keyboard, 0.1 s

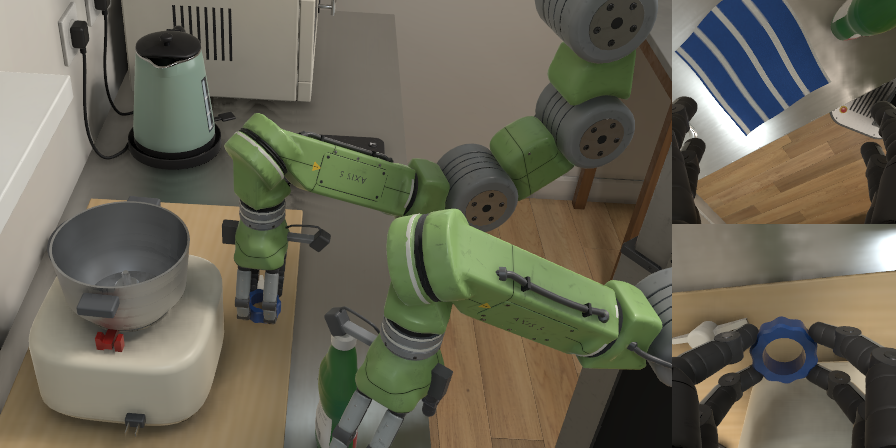R -59 824 869, -1 100 0, -9 0 -100, 37, tips 18 -26 146, 18 27 146, -18 25 146, -18 -25 146. L 90 727 563, -9 100 -2, 56 7 82, 126, tips 18 74 147, 18 -74 147, -18 -74 147, -18 74 147. Base. Camera 925, 3 62 79, 100 -6 0

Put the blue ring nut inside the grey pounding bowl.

R> x15 thumb 0 1 0 index 0 -1 -1
